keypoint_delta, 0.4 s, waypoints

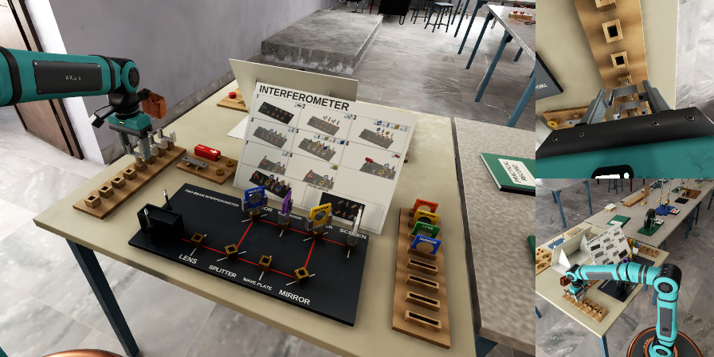R -363 505 770, 0 100 0, -92 0 40, 61. Base. Camera 580, 2 61 79, 100 -3 0

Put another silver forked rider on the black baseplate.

R545459456484499490518500509
